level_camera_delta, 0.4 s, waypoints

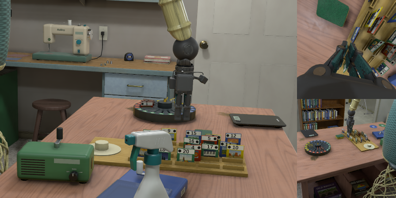R 133 396 1583, 1 100 0, 1 0 -100, 8. Base. Camera 1271, 1 21 98, 100 -4 0

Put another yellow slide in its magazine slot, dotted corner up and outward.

R477512500500500500501 B500500500
